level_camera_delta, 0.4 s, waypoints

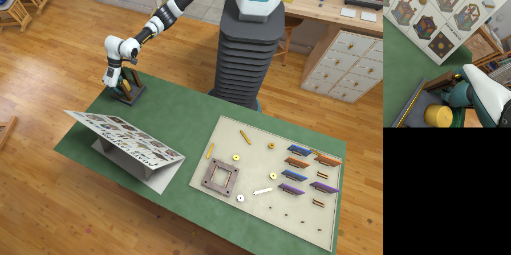R -391 744 616, -2 100 8, -45 6 -89, 0, tips 14 38 125, 24 53 126, 6 53 126, -10 43 56, -22 42 51. Base. Camera 823, -3 88 47, 100 4 0

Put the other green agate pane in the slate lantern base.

R499501501500500500504t500497500i500503500m500503500r500500500l500500500 B500500500
